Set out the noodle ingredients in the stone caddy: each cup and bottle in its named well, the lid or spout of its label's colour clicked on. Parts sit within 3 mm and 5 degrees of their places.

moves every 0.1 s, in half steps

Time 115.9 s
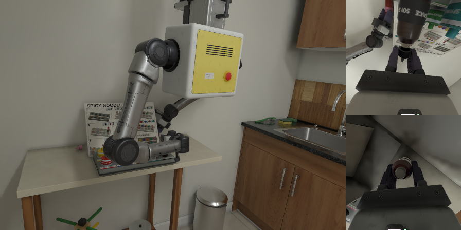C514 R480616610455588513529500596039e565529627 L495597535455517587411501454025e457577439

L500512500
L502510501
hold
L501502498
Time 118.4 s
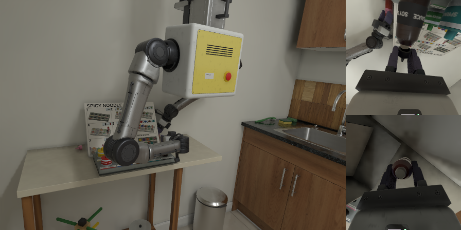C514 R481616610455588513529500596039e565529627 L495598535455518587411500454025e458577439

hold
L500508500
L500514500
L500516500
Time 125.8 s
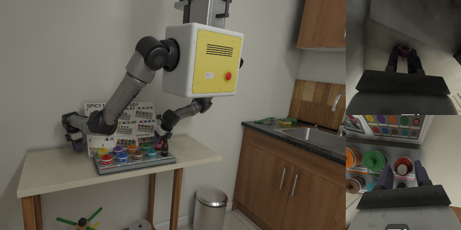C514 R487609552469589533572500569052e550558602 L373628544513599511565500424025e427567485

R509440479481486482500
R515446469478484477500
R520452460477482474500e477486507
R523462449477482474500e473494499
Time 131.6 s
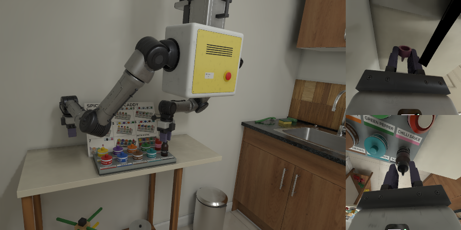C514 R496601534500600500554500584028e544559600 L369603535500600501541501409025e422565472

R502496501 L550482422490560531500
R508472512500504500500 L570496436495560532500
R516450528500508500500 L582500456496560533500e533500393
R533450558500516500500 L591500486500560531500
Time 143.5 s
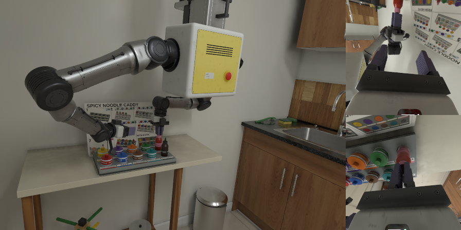C514 R486600554500600500588500547008e549556605 L450581512552517584415500553070e411521412

hold
R500506500
R500512500500500500520
R500510500
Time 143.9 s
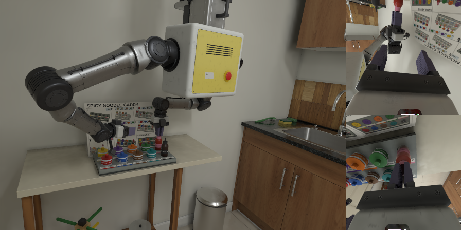C514 R486601554500600500588500547008e550556605 L450581512552517584415500553070e411521412

hold
hold
hold
hold
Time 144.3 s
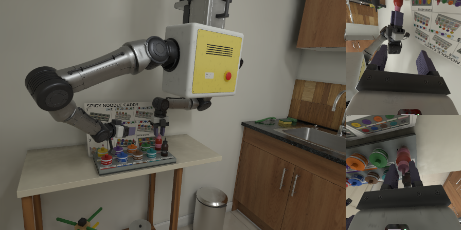C514 R486601554500600500588500547028e550556605 L450581512552517584415500553070e411522412

R502496501
R502470501e493486512
R506442502500500500540
R516416505500500500540
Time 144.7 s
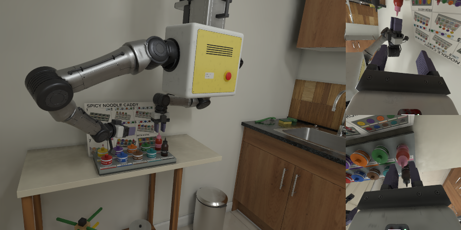C514 R487593554500600500588500547028e549554607 L449581512552517584415500553070e411522412

R532408508500500500540e498458537
R554414513500500500540e510438554
R573430518500500500534e526426563
R592456521e558444552
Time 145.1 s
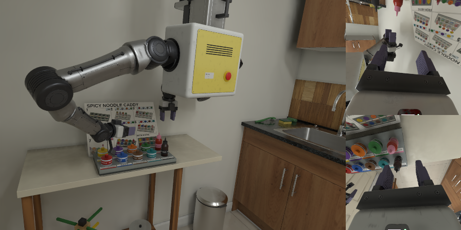C514 R498577557499600500588501547059e551543617 L449581512552517584415500553070e411521412

R600476522e582466536
R592492520e589482521
R570498516e572486513
R538500508
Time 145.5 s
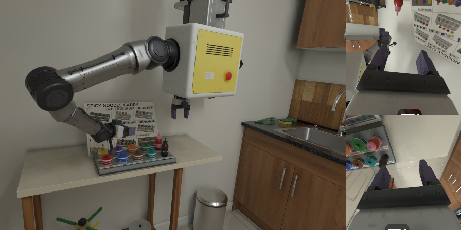C514 R515575561499600500588500547070e567537623 L450581512552517584415500553070e411521412

R513500503
hold
hold
hold
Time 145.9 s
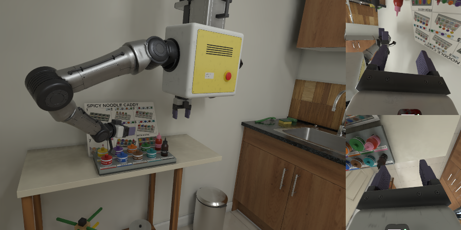C514 R516575561500600500588500547070e569537623 L450581512552517584415500553070e411522412

hold
hold
hold
hold
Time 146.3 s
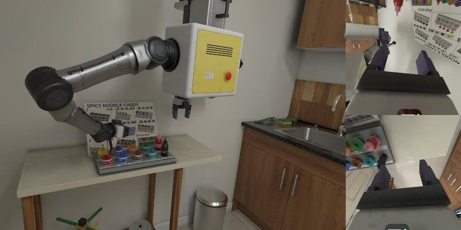C514 R516575561500600500588500547070e569537623 L450581512552517584415500553070e411522412

hold
hold
hold
hold
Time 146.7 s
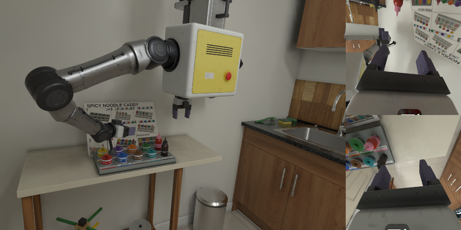C514 R516575561500600500588500547070e569537623 L450581512552517584415500553070e411522412

done
